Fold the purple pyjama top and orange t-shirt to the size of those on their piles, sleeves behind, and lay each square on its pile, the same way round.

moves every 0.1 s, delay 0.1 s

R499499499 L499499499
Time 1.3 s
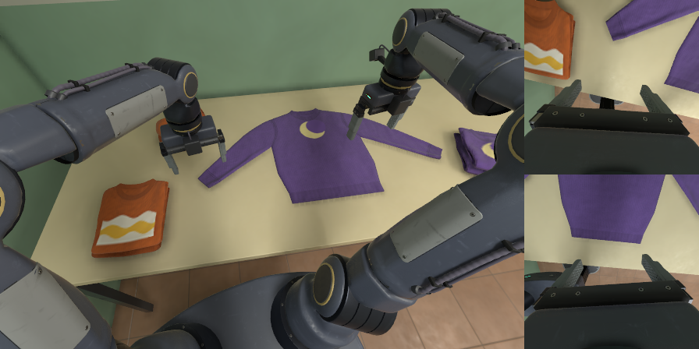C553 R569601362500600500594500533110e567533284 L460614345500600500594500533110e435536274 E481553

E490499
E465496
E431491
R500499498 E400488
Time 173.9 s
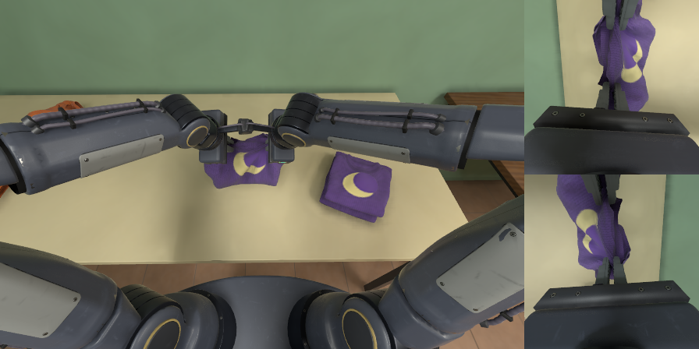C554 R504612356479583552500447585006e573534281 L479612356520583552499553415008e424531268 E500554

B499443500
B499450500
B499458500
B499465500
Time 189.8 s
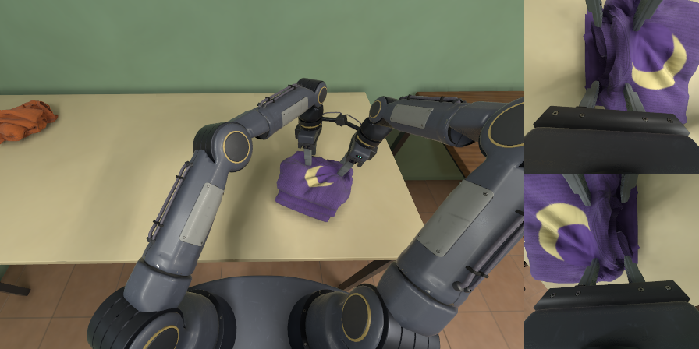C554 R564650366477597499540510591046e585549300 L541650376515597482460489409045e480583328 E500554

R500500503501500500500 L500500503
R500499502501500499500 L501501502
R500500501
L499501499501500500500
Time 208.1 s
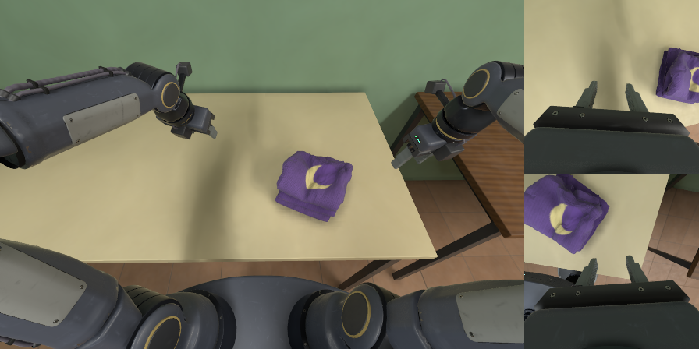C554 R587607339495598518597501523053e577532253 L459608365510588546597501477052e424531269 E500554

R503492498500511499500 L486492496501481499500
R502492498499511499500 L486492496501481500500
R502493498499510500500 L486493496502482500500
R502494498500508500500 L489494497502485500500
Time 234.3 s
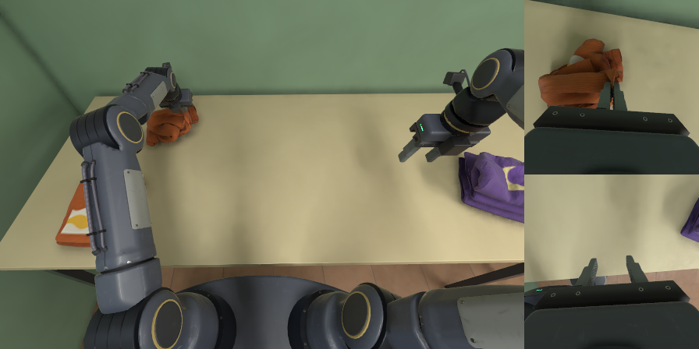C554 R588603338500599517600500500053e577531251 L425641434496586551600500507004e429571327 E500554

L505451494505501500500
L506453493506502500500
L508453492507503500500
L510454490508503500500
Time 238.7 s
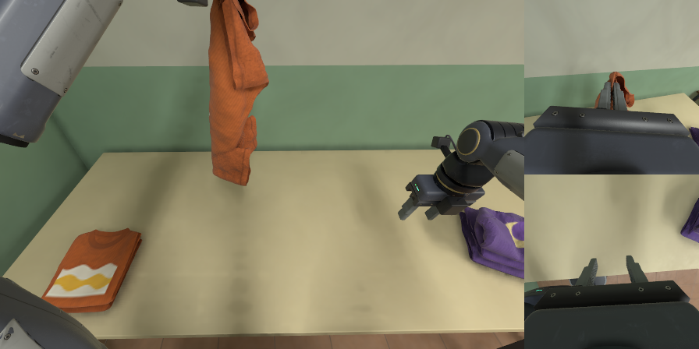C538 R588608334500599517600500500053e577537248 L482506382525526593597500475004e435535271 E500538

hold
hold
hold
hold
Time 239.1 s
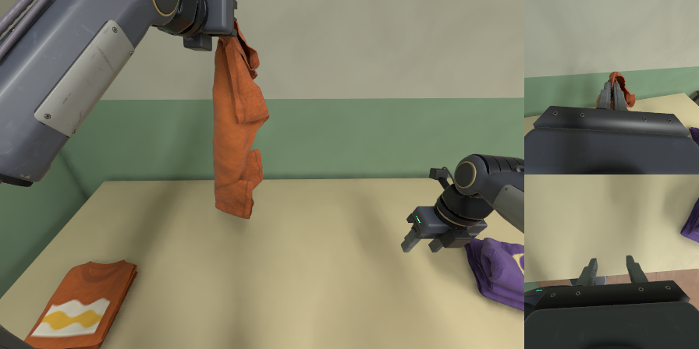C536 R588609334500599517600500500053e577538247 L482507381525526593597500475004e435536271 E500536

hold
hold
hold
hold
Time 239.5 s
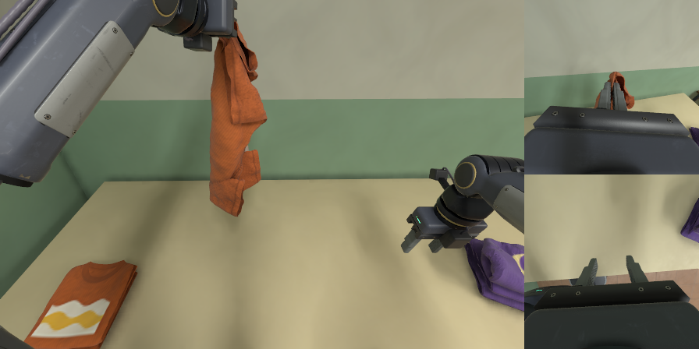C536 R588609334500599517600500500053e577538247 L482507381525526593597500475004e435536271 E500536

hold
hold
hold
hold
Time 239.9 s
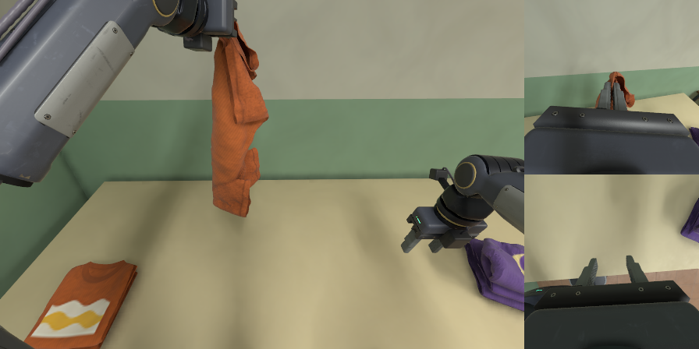C536 R588609334500599517600500500053e577538247 L482507381525526593597500475004e435536271 E500536

hold
hold
hold
hold
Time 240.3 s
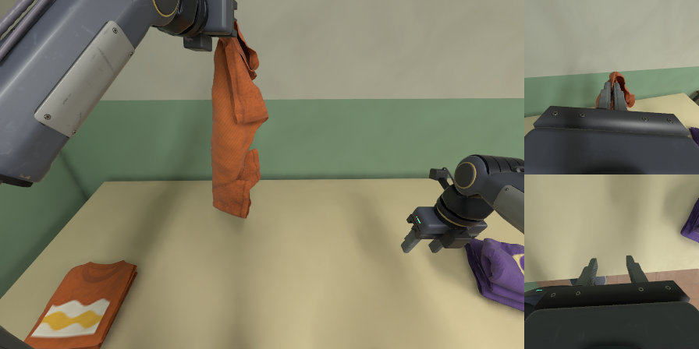C536 R588609334500599517600500500053e577538247 L482507381525526593597500475004e435536271 E500536

hold
hold
hold
hold
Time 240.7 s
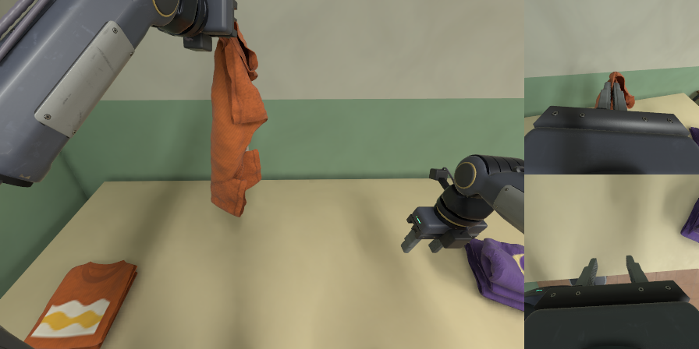C536 R588609334500599517600500500053e577538247 L482507381525526593597500475004e435536271 E500536

hold
hold
hold
hold
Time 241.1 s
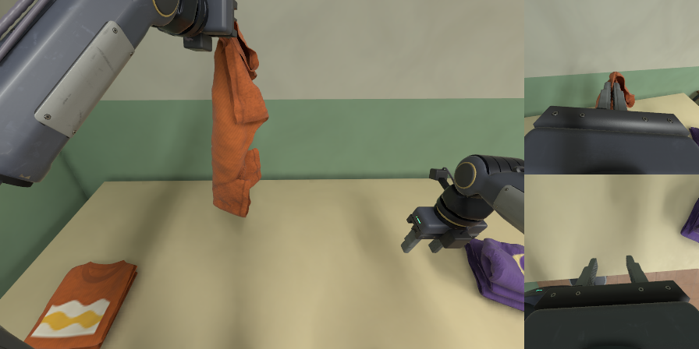C536 R588609334500599517600500500053e577538247 L482507381525526593597500475004e435536271 E500536

hold
hold
hold
hold
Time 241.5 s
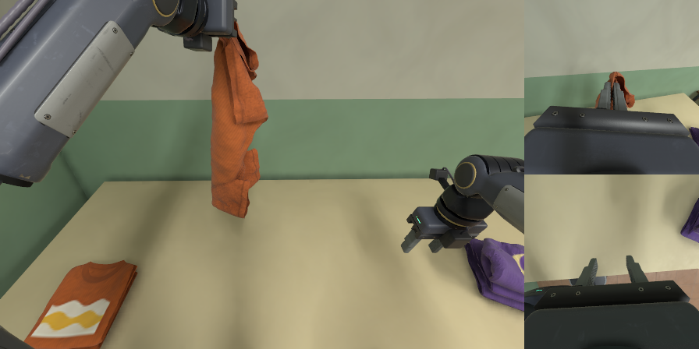C536 R588609334500599517600500500053e577538247 L482507381525526593597500475004e435536271 E500536

hold
hold
hold
hold
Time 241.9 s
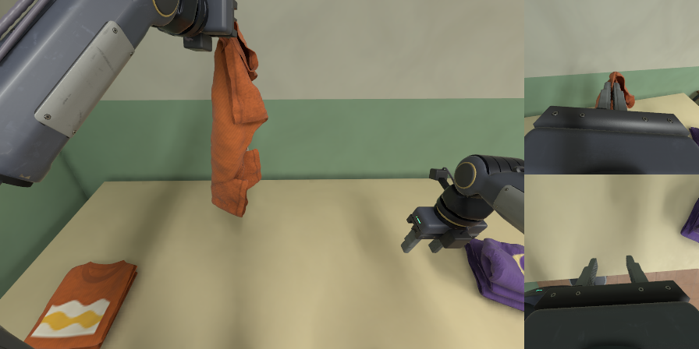C536 R588609334500599517600500500053e577538247 L482507381525526593597500475004e435536271 E500536

hold
hold
hold
hold
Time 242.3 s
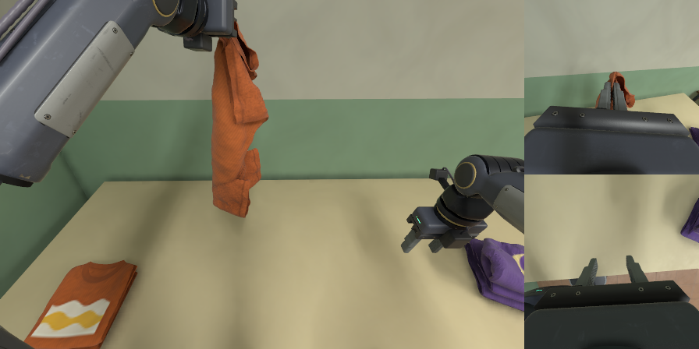C536 R588609334500599517600500500053e577538247 L482507381525526593597500475004e435536271 E500536

hold
hold
hold
hold
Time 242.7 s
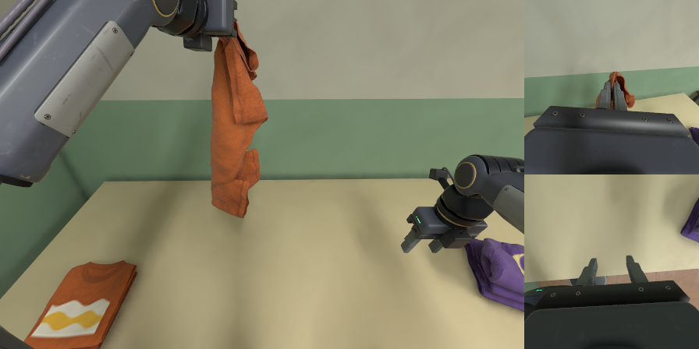C536 R588609334500599517600500500053e577538247 L482507381525526593597500475004e435536271 E500536

hold
hold
hold
hold
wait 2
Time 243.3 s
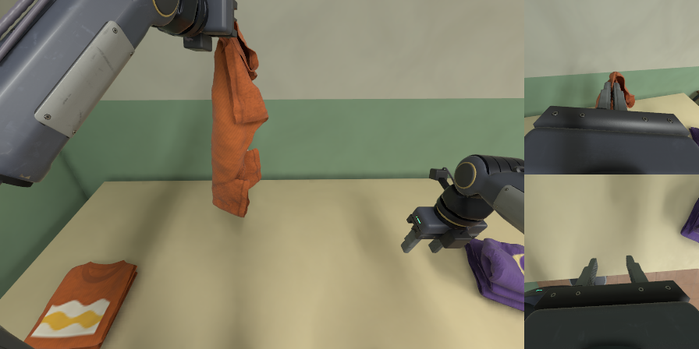C536 R588609334500599517600500500053e577538247 L482507381525526593597500475004e435536271 E500536

hold
hold
R495498501503499500500 L499501500499499498500
R489496503506498500500 L498503502498498495500
R482493505509498501500 L497506504497496491500
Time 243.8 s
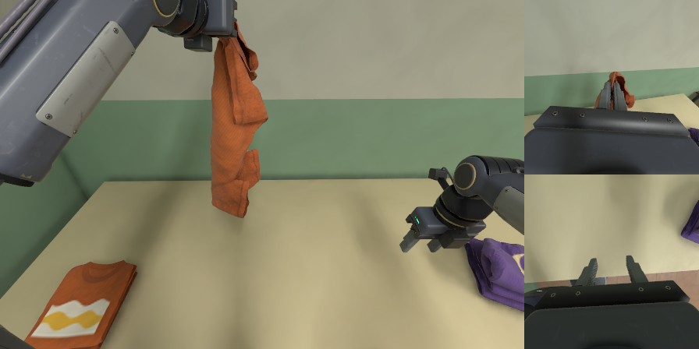C536 R585608335499597522600500502053e576538245 L482508382524527593597494477004e435536271 E500536

R478491507511497501503 L496509506495495488500
R477491508512497501500 L497510506495495487500
R476492508513497501500 L497510506495495487500
R475492508513496502500 L497509505495495488500
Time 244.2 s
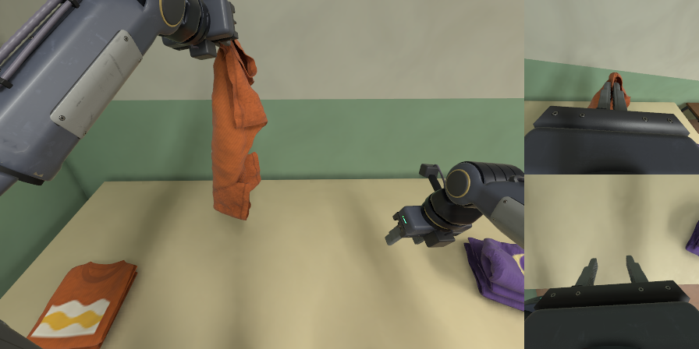C536 R575605339497592539600501506056e575538239 L480513385522530593596475485004e436536272 E500536

R475492508513496502500 L497509506494494488500
R476492508513496501500 L497509506494494487500
R475492508513497501503 L497510506495494487500
R476492508512497501500 L496510505495495488500
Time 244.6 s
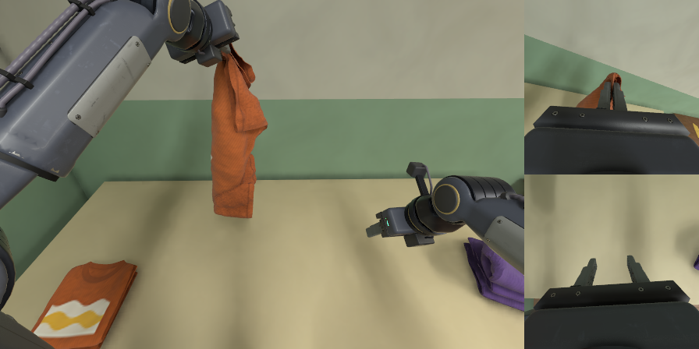C536 R565602342493583555599501512059e574538234 L479517389520533592590457496004e437537274 E500536

R475492508513496501500 L496510505495495487500
R475493508513496501500 L497510506495494487500
R475493508513496502500 L497510506495494487500
R475493509511497502500 L497510505495494487500
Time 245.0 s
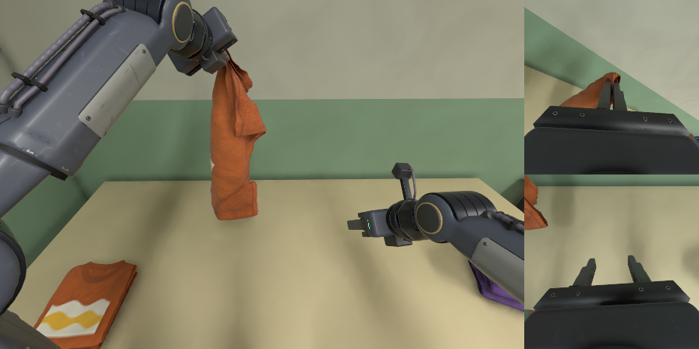C536 R555599347488571569598500517059e574539231 L478522392519537591580441507004e438537275 E500536

R474493509510497502500 L496510505495494487500
R474494508509497502500 L497510505496494488500
R475494507508496503500 L498509505496494488500
R475494508509496503500 L498510505496493487500
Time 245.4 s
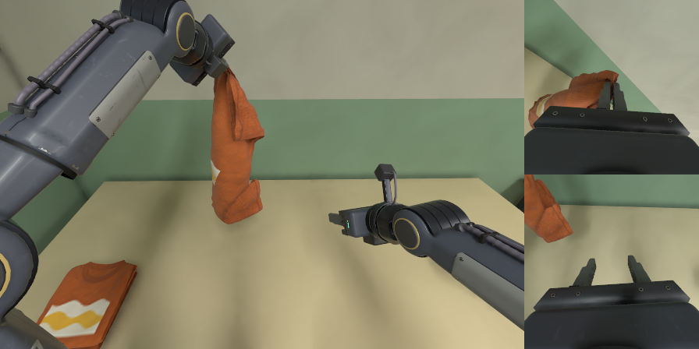C536 R546597350483563576598501521059e574539232 L477526394518539590569430517004e439537277 E500536

R475494509509497502500 L497510505496493487500
R474495508508497502500 L497510505496493488500
R474494508508497502500 L497509505496493488500
R475494508509497502500 L498510505496494488500e499502506
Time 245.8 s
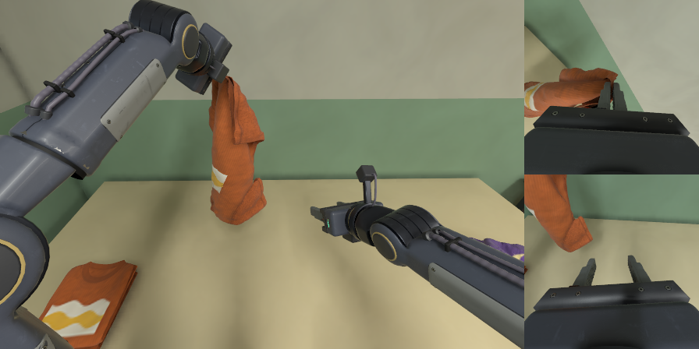C536 R534595355477551583596501526059e573537236 L476531397516542589551419529004e440538278 E500536

R477494507508497502500 L497509504496494489500
R478495506507497503500 L496508503497494490500
R479495506507497503500 L498507503497495490500
R480496506507497502500 L499507503497495490500
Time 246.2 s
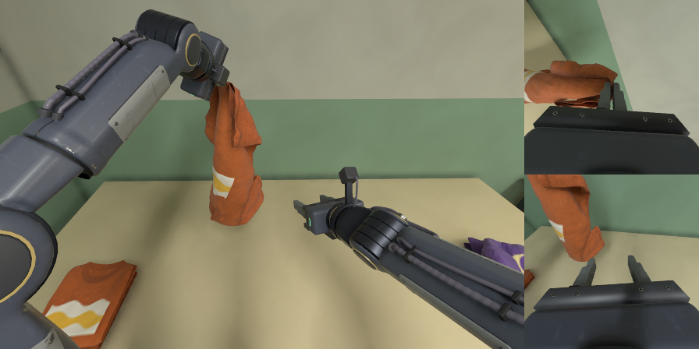C536 R526593357473543586595501530059e563535239 L475534399516544588537415536004e440538280 E500536

R477496507507497501500e453495505 L498509504497494489500
R476497508507497502500e449497506 L497510504497494489500
R479498506506498502500e458500506 L497508503497495491500
R485498504505498502500e471501505 L499506502497496493500
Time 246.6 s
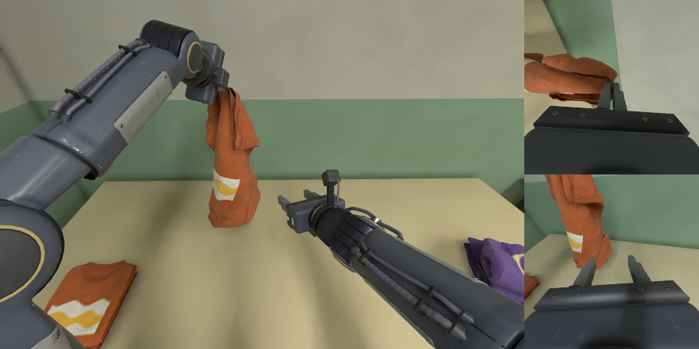C536 R516592361468533589594500533059e544534241 L475539401515546587520412543004e441539281 E500536

R492498501e485501503 L501503501498498496500
Re496500502 L500500499
hold
R501499499 L500498498
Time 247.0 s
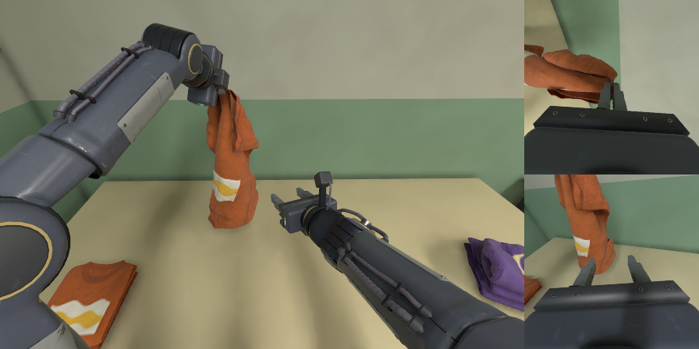C536 R514592361467531589594500534059e540534242 L474539401515547587517412545004e441539281 E500536

hold
hold
R501499499
hold
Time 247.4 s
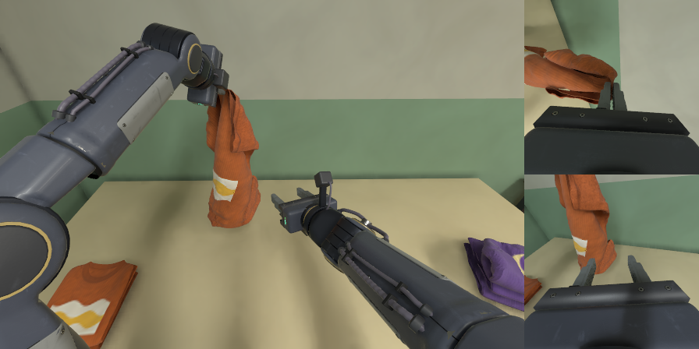C536 R515592362467531589594500534059e540534242 L474539402515547587517412545004e441539281 E500536

R501499499
hold
hold
hold
hold
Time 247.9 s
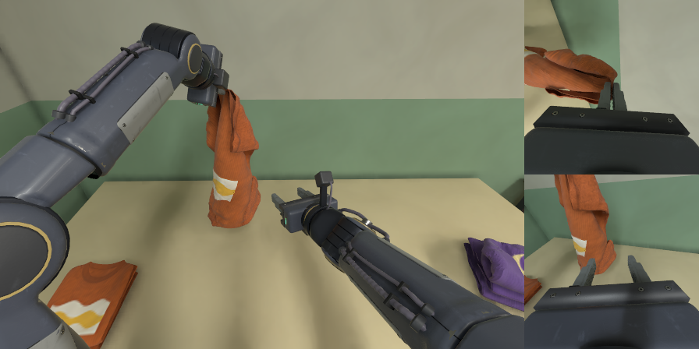C536 R515592362467531589594500534059e541534242 L474539402515547587517412545004e441539281 E500536

hold
hold
hold
hold
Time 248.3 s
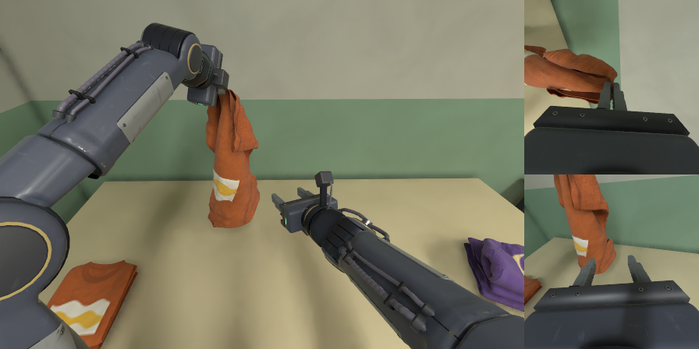C536 R515592362467531589594500534059e541534242 L474539402515547587517412545004e441539281 E500536

hold
hold
hold
hold
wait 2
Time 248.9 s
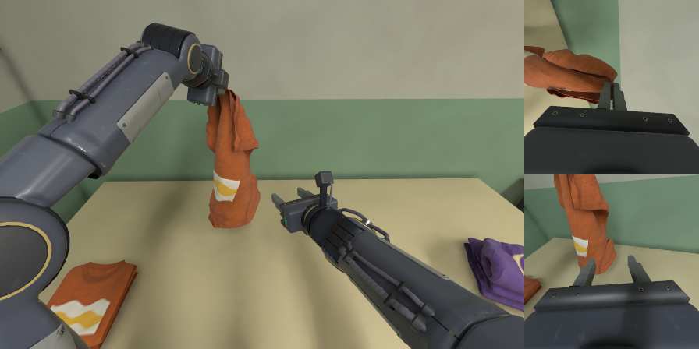C536 R515592362467531589594500534059e541534242 L474539402515547587517412545004e441539281 E500536

hold
hold
hold
hold
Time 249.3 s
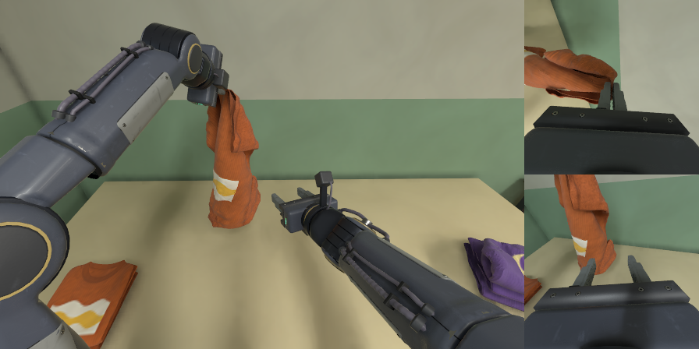C536 R515592362467531589594500534059e541534242 L474539402515547587517412545004e441539281 E500536

hold
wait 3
L500499498500502503500
L500499497498504506500
L499499495497506510500
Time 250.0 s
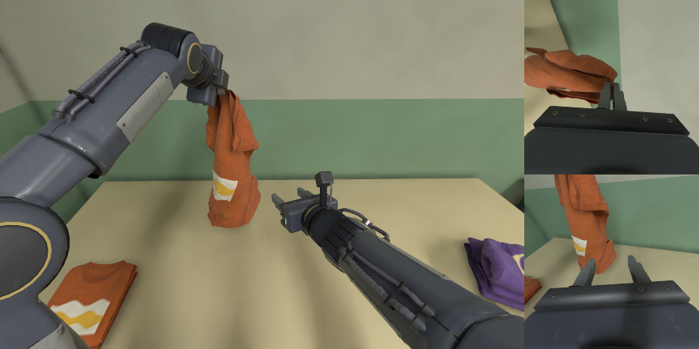C536 R515592362467531589594500534059e541534242 L474539401516550585524414546004e441539282 E500536

L499499494496507513500
L498499494496507514500
L498500495495508515500
L498499495495508515500
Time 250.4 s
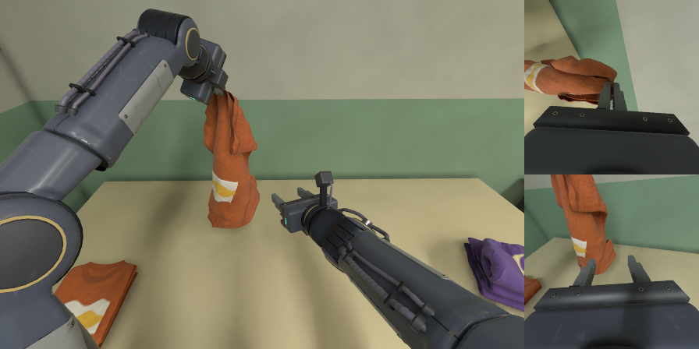C536 R515592362467531589594500534059e541534242 L474539399514557581544423547004e442540285 E500536

L498499494495508515500
L499499494496508514500
L499499494496508514500
L498499494495508515500
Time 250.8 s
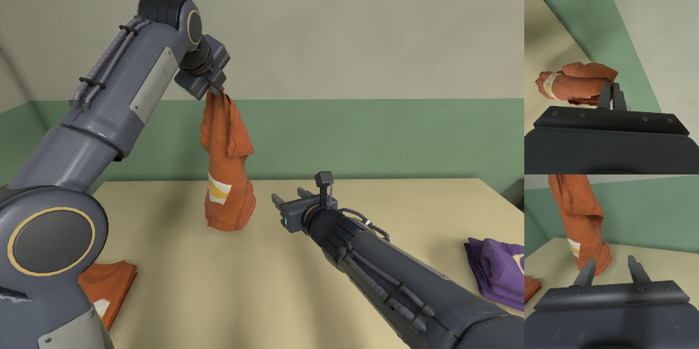C536 R515592362467531589594500534059e541534242 L473539397510565575564438545004e446542290 E500536

L498500495495508515500
L498500495496509514500
L498499494497511513500
L497499493497511512500
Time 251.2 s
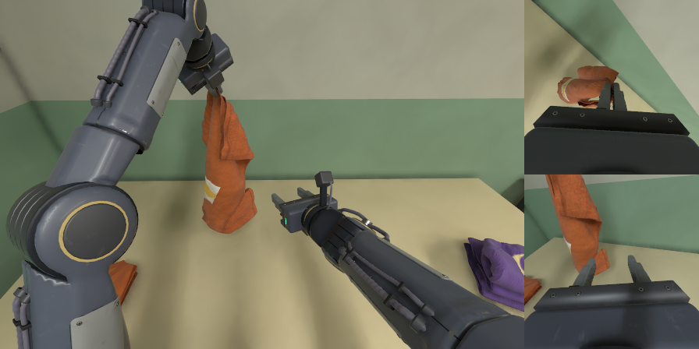C536 R515592362467531589594500534059e541534242 L472539395506572570583458536004e450545295 E500536

L497499493497511512500
L498499494497512512500
L498499494497512512500
L498500494496512512500
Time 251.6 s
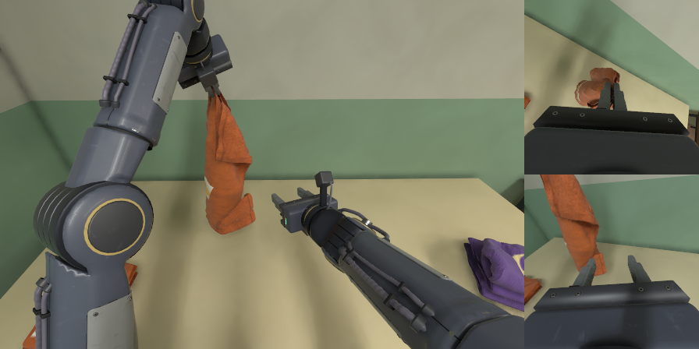C536 R515592362467531589594500534059e541534242 L471539393505576565594475522004e453548299 E500536

L498500494497511511500e517517520
L499501496498507508500e510511511
Le503503503
hold
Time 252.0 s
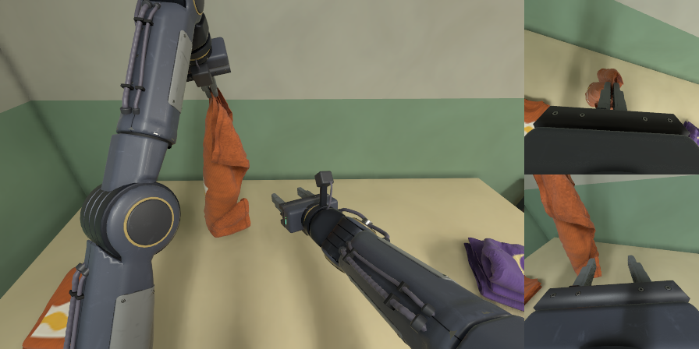C536 R515592362467531589594500534059e541534242 L470540392503578563598484515004e458552304 E500536

hold
L500500498
Le500500499
hold
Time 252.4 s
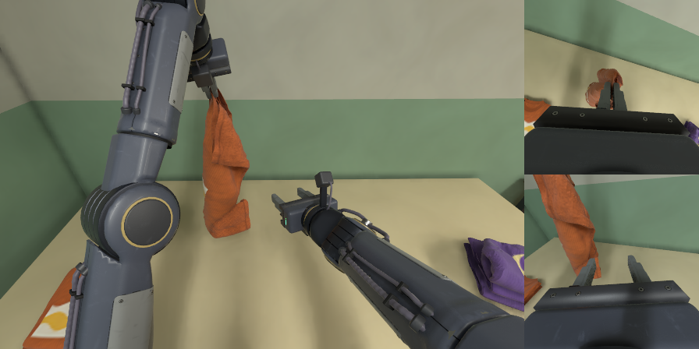C536 R515592362467531589594500534059e541534242 L470540392503578563598484515004e458552304 E500536

hold
hold
hold
hold
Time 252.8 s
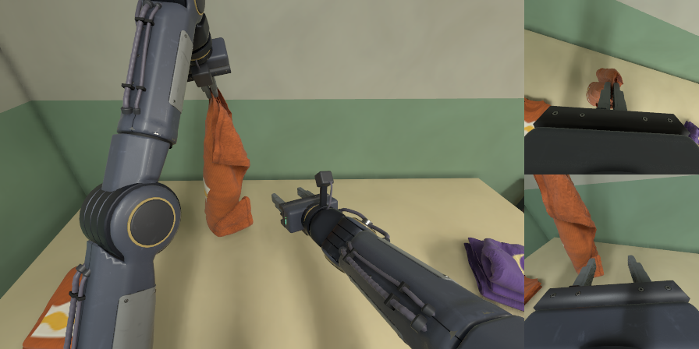C536 R515592362467531589594500534059e541534242 L470540392503578563598484515004e458552304 E500536

hold
hold
hold
hold
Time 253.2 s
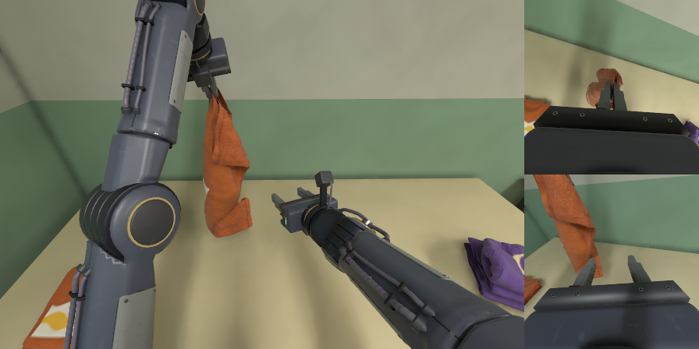C536 R515592362467531589594500534059e541534242 L470540392503578563598484515004e458552304 E500536

hold
hold
hold
L500498498501503503500e494494493
L500499497502506505500
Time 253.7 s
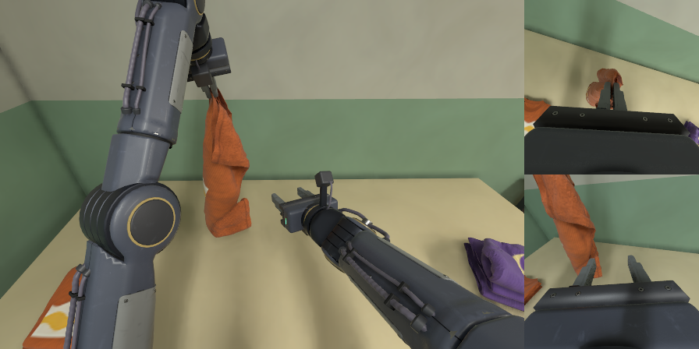C536 R515592362467531589594500534059e541534242 L470540392503578563598485514004e457551303 E500536

L499499496503509508500
L499499495503511511500
L500500496503512512500
R501500499 L500500497504512512500
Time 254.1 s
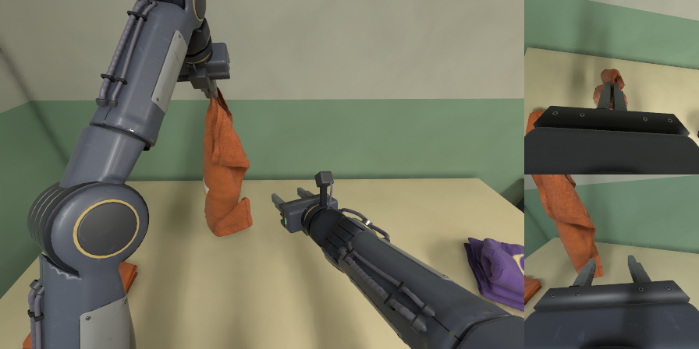C536 R515592362467531589594500534059e541534242 L470540391502575566600500498004e450545295 E500536

L499499497504511512500
L499498497503511512500
L499499497503512512500
L500499498504512511500
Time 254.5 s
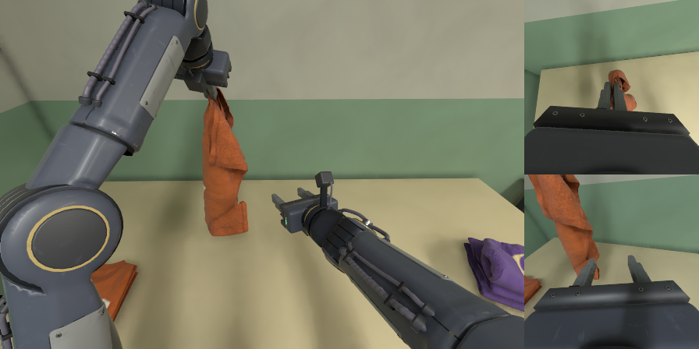C536 R515592362467531589594500534059e541534242 L470540390500572569597518482004e447542290 E500536

L500499498504512512500
L500499498503512512500
L500499498503511513500
L500499499502510513500
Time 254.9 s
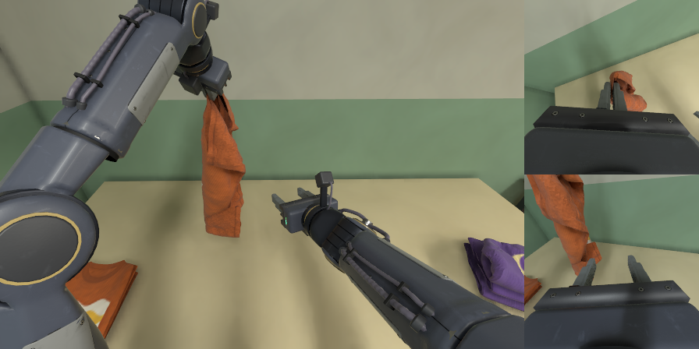C536 R515592362467531589594500534059e541534242 L470540390499568573586538466004e444541286 E500536

L501499499502510513500
L500499500503510513500
L500499500503511514500
L500499500502510514500
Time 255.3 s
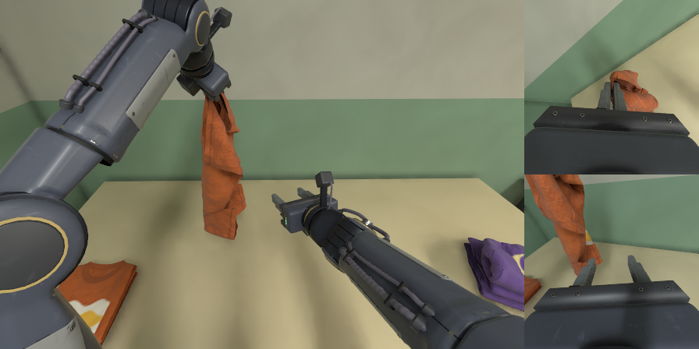C536 R515592362467531589594500534059e541534242 L470540391498566575573553456004e443540285 E500536

L500499500502510513500
L501499500502510513500
L500498500503510514500
L500499500503511514500
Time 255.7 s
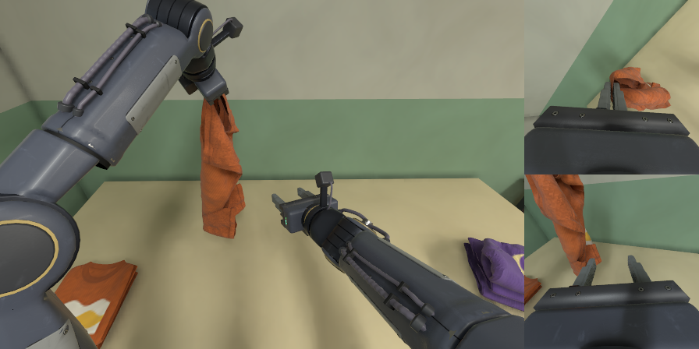C536 R515592362467531589594500534059e541534242 L470540391496563578554567449004e442540284 E500536

L500499499502511514500
L500499500501510514500
L500499500501509514500
L500499500501509514500
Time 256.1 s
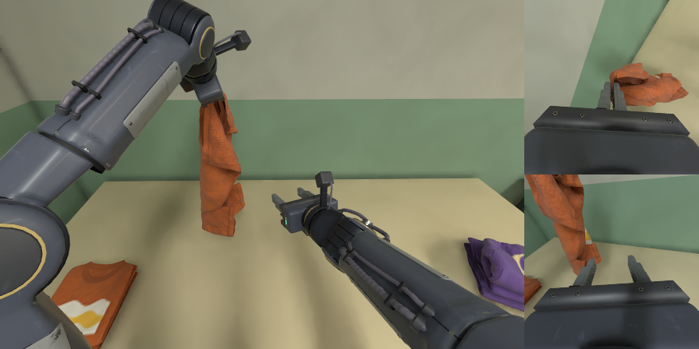C536 R515592362467531589594500534059e541534242 L470540392495560580531577444004e441539283 E500536

L500499499501509514500
L500499500501509514500
L500499500501509514500
L500499500501509514500
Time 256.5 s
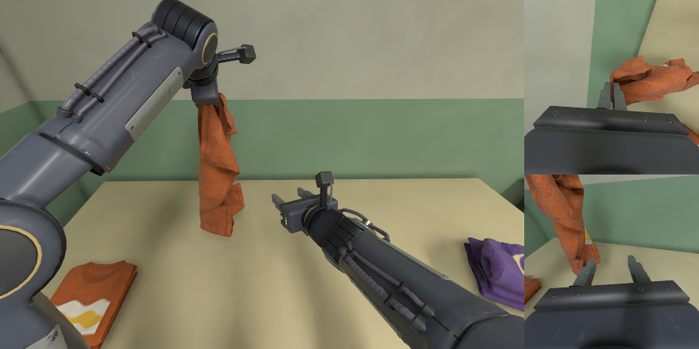C536 R515592362467531589594500534059e541534242 L470540392494558581506581442004e440539282 E500536

L500499499501509514500
L500499499501509514500
L500499500500508511500
L500499500500506508500
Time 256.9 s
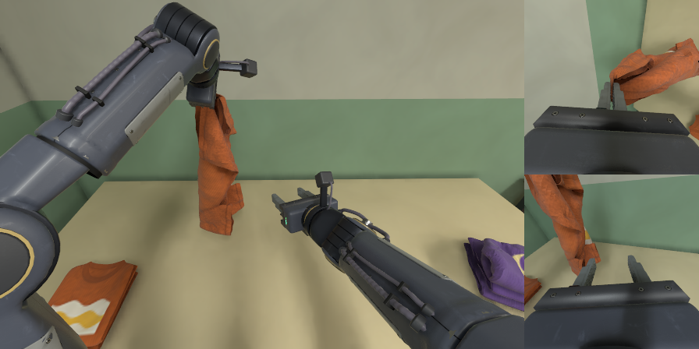C536 R515592362467531589594500534059e541534242 L469540393493556582482580443004e439539282 E500536

L501499499500503505500
L501499498501501502500
hold
hold
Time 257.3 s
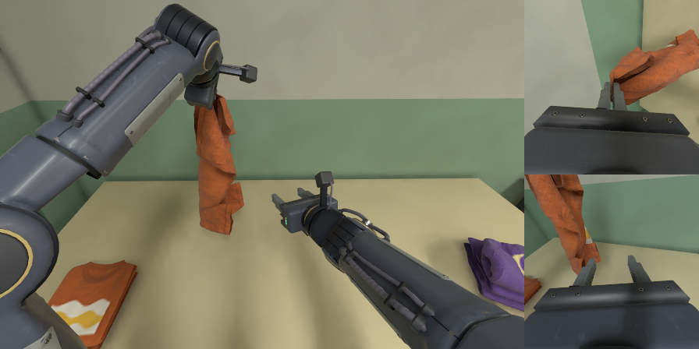C536 R515592362467531589594500534059e541534242 L470540393493556583479580444004e439539281 E500536

hold
hold
hold
hold
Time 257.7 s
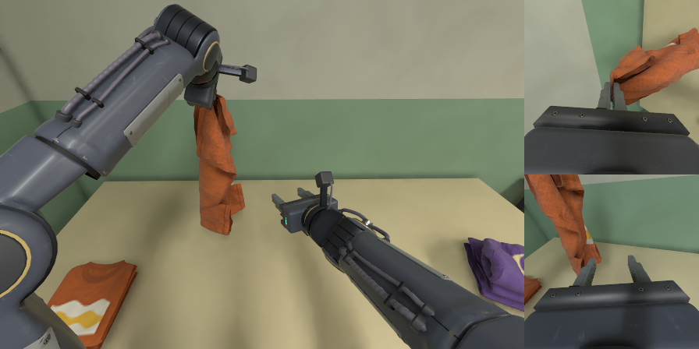C536 R515592362467531589594500534059e541534242 L470540393493556583479580444004e439539281 E500536

hold
hold
hold
hold
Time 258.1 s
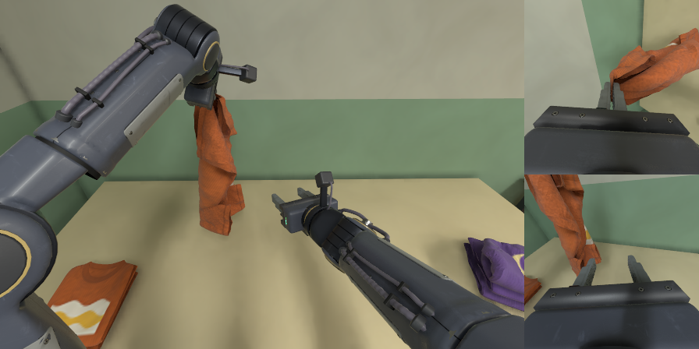C536 R515592362467531589594500534059e541534242 L470540393493556583479580444004e439539281 E500536

hold
hold
hold
hold
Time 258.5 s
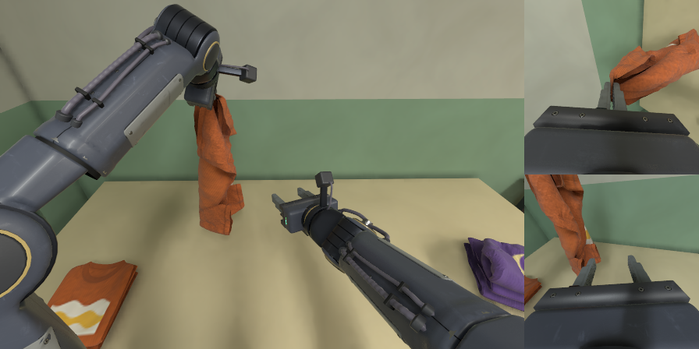C536 R515592362467531589594500534059e541534242 L470540393493556583479580444004e439539281 E500536

hold
hold
hold
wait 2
R499493501501497500500
